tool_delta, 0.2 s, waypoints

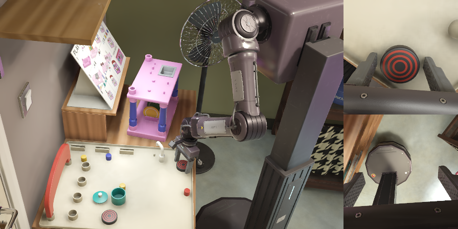R 404 775 1620, 0 100 0, 85 0 53, 110. L 129 1215 1162, -10 99 -6, -55 0 83, 69. Base. Camera 1995, 4 63 77, 100 -7 0

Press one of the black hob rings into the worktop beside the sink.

R501500500 L500500500500500501477 B500500500
